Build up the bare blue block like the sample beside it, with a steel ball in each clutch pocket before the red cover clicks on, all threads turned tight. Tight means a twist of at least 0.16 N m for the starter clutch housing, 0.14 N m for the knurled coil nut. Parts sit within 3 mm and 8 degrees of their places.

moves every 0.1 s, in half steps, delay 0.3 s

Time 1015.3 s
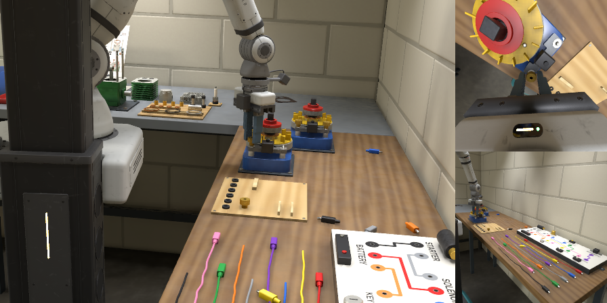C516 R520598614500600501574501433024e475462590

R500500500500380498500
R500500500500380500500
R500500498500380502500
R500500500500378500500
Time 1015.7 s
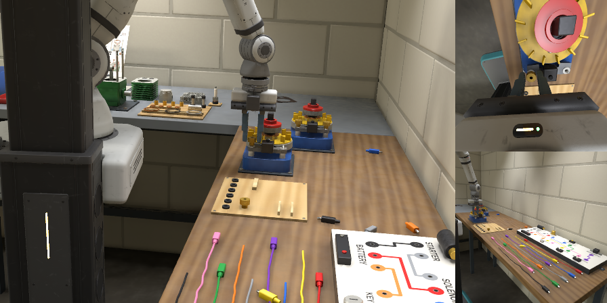C516 R519598615501600500600499510024e475462590

R500500500500378500500
R500500500500380500500
R500500500500380500500
R500500500500382500500
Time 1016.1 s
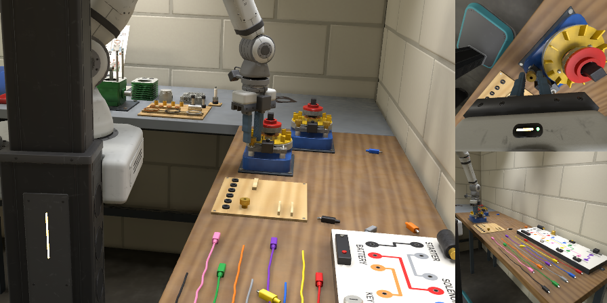C516 R520599614500600501560499580024e475462590

R500498500500416500500
R500498500500462500500
hold
hold
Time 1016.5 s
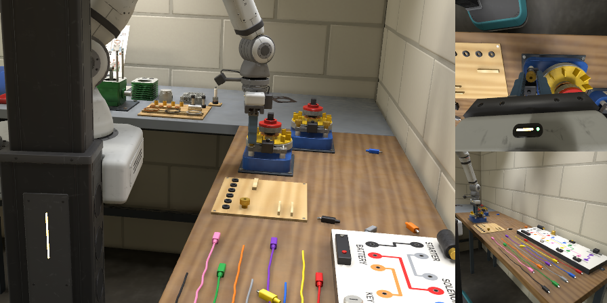C516 R520599614500600500483500598024e475462590

R500500500500500500475
hold
hold
hold
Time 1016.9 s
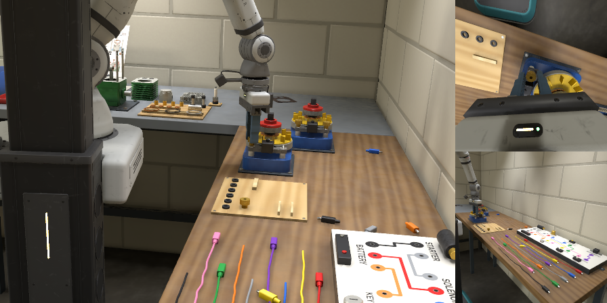C516 R520598614500600500475500597024e475462590

R500500500500504500500
R500500500500538500500
R500500500500582500500
R500500500500612500500
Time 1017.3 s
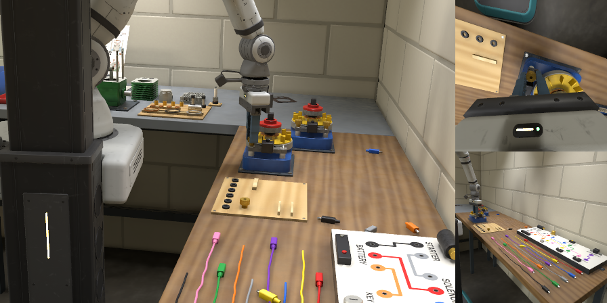C516 R520598614500600500475500597020e475462590

R500500500500618500500
R500500500500620500500
R500500500500620500500
R500500500500620500500
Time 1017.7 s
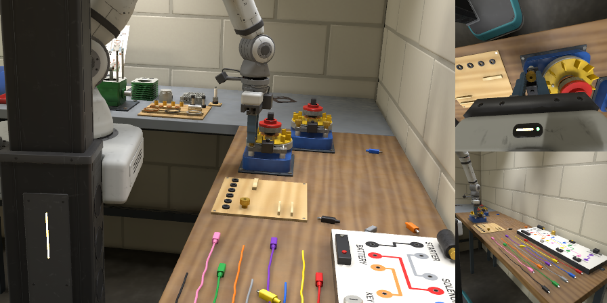C516 R520598614500600500540500592020e475462590

R500500500500620500500
R500500500500622500500
R500500500500622500500
R500500500500620500500
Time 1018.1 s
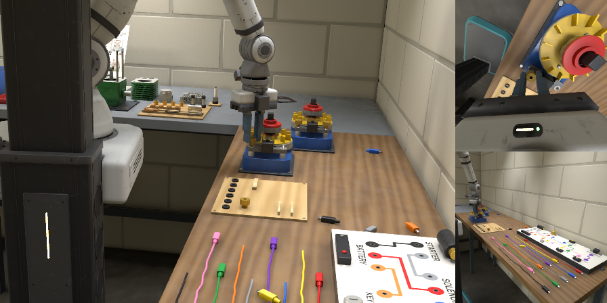C516 R520598614500600500595500532020e475462590

R500500500500620500500
R500500500500620500500
R500500500500620500500
R500500500500620500500
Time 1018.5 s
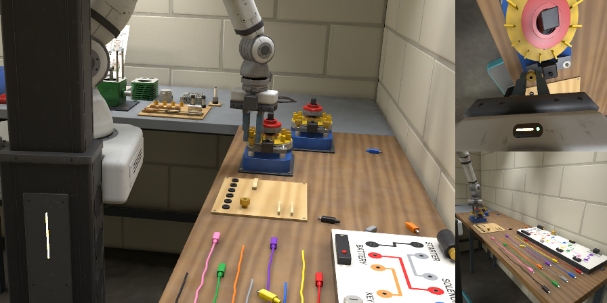C516 R520599614500600500588500452020e475462590

R500500500500620500500
R500500500500620500500
R500500500500622500500
R500500500500622500500
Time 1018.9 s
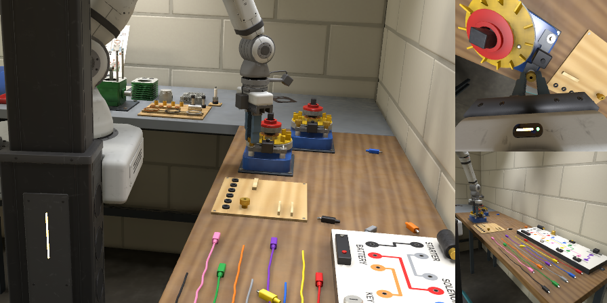C516 R520599614500600501524500403020e475462590

R500500500500620500500
R500500500500620500500
R500500500500620500500
R500500500500620500500
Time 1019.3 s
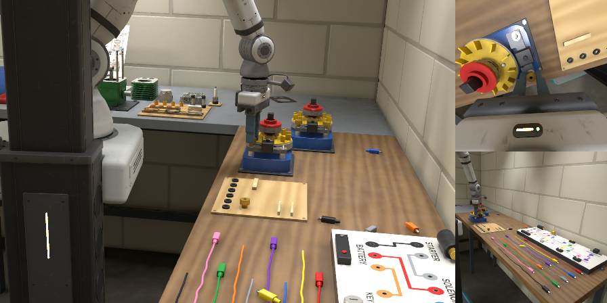C516 R520599614500600500444500417020e475462590

R500500500500620500500
R500500500500622500500
R500500500500622500500
R500500500500620500500
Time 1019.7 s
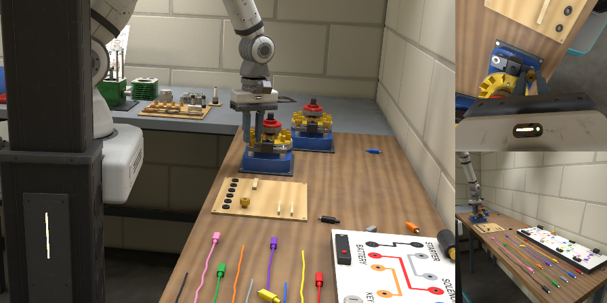C516 R520599614500600500401500485020e475462590

R500500500500616500500
R500500500500582500500
R500500500500540500500
hold
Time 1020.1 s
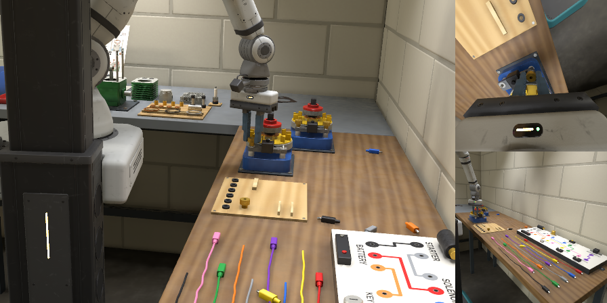C516 R520599614500600500422500563020e475462590

hold
R500500500500500500510
R500500500500500500505
hold
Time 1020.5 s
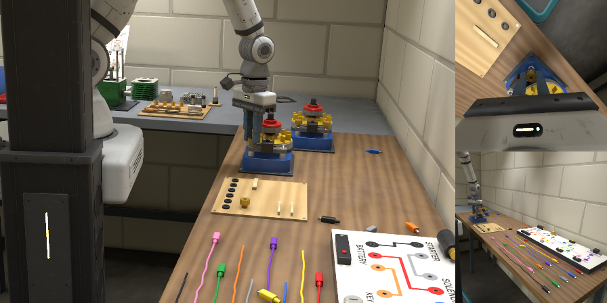C516 R520599614500600500434500575020e475462590

hold
R500500500500496500500
R500500500500462500500
R500500500500418500500
R500500500500388500500
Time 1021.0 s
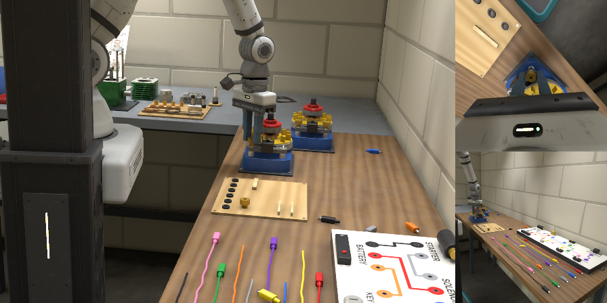C516 R520599614500600500434500575025e475462590

R500500500500380500500
R500500500500380500500
R500500500500380500500
R500500500500380500500
